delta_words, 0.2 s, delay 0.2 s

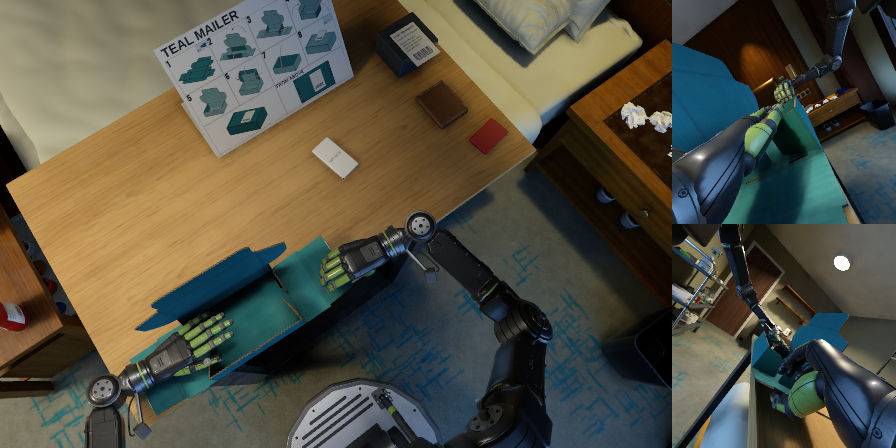R 7 1069 202, -58 75 -31, -67 -66 -34, 29, tips 16 27 124, 21 68 125, 4 72 125, -12 69 122, -27 71 109. L -269 1123 60, 58 78 25, -62 62 -49, 30, tips 55 -104 74, 27 -143 97, 5 -154 102, -18 -145 98, -40 -122 86. Base. Camera 1125, 0 95 30, 100 -1 0

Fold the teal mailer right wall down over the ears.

R left 35 up 40 away 16 tipnear 1 ccw 1 tipleft 3 close 10t499497501i500499501m500496500r500500500l500500500 L right 1 down 7 near 1 tipaway 0 open 1t503502502i500500500m500500500r500500500l499501501
